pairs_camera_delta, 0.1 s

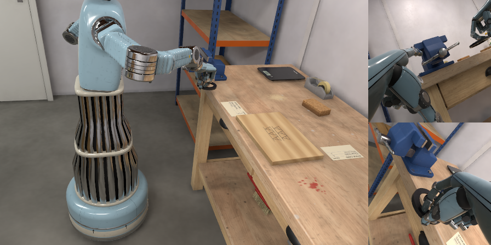R 82 -169 1358, -7 85 52, 58 -39 72, 4, tips 16 77 126, 25 99 127, 6 97 128, -10 65 58, -22 63 51. L -138 -266 1665, 52 85 11, -81 46 36, 92, tips 16 -23 126, 29 -200 92, 6 -63 69, -9 -58 62, -21 -57 57. Camera 1507, 7 -85 -53

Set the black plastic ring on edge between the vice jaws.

R: position x=+23 y=-7 z=+26 rotation rx=+0.1 ry=+0.3 rz=-0.2 grip=-4 thumb thumb_x=+0 thumb_y=+4 thumb_z=-1 index index_x=+0 index_y=-2 index_z=+0 middle middle_x=+0 middle_y=-3 middle_z=-1 ring ring_x=+0 ring_y=+0 ring_z=+0 little little_x=+1 little_y=+0 little_z=+0 | L: position x=+0 y=+0 z=+0 rotation rx=+0.0 ry=+0.0 rz=+0.0 grip=+1 index index_x=+0 index_y=-1 index_z=+0 ring ring_x=+0 ring_y=+1 ring_z=+1 little little_x=+1 little_y=-1 little_z=+0
